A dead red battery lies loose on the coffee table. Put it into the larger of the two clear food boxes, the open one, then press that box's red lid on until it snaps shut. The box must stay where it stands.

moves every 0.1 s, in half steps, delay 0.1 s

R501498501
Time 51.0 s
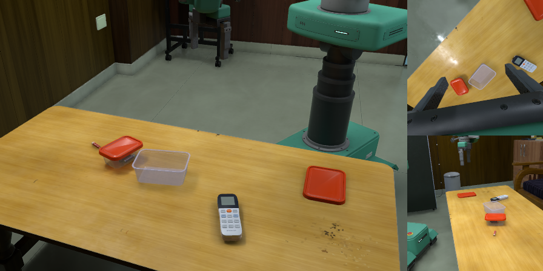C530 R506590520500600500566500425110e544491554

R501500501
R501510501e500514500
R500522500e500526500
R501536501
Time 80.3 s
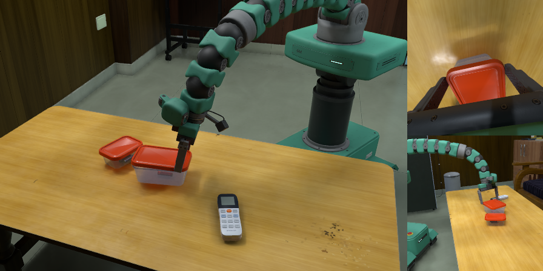C530 R487656489477597499486495401109e537567532

R496502502504500498500
R499502501506500497500
R496498502503500494500
R500500500501500493500
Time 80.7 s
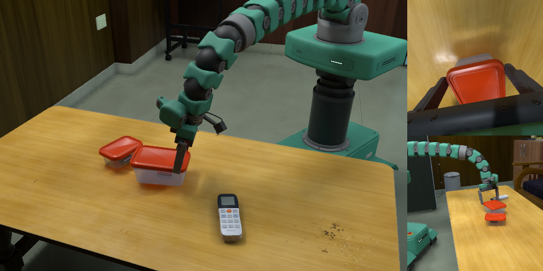C530 R486657489479598502487499401109e536572531

R499498501501500493500
R501500501500500494500
R500500503498500496500
hold
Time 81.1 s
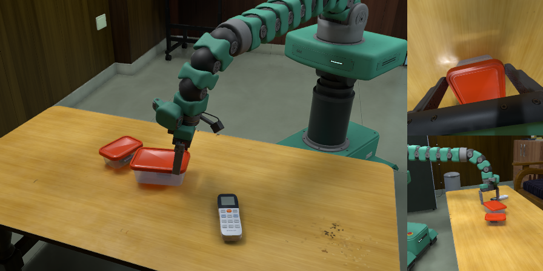C530 R486657489483599502486500401109e535576532

R500496500
hold
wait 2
R500496500
hold
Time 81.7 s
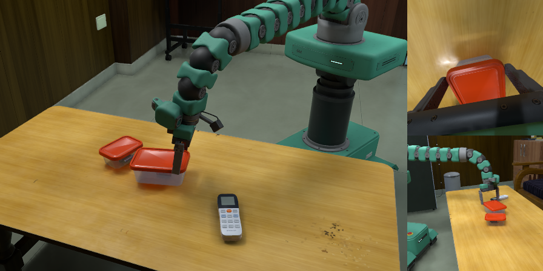C530 R486657489484599502487499401109e535576532

hold
R500496500
hold
hold
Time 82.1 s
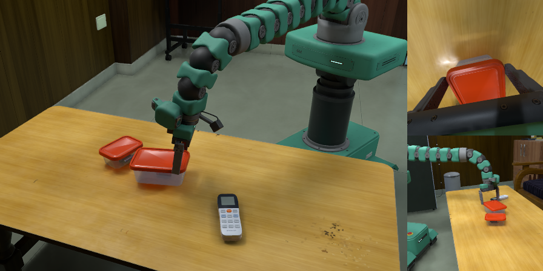C530 R486657489484599502487499401109e535577532

hold
R501498501500500500510
hold
R506494500
R517488497
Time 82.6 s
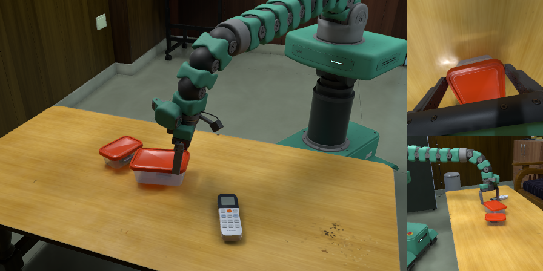C530 R486657489484599502487499401110e535576532

R516478498
R500464500496500502500
R475466506490500502500
R446472507480498506500
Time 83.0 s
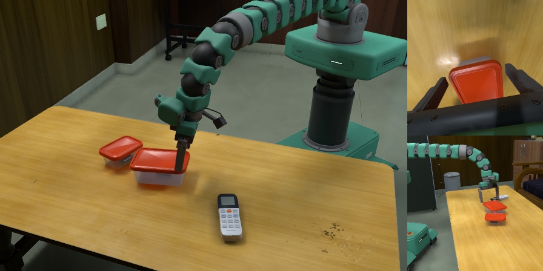C530 R487653489483599500487498401110e534568534

R429484508476498508460
R434496512476498508460
R454510508482498505460
R473520505489500503460
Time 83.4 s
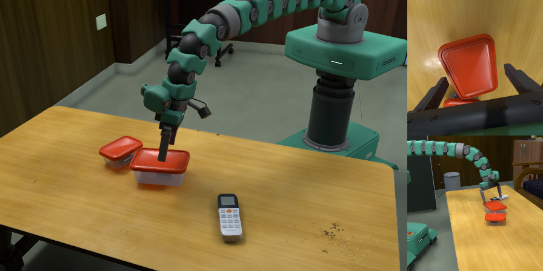C530 R474650491479596485488482402077e527567542

R492524500494500500460
R499518501497500500460
R499510501499500501466
R500510500
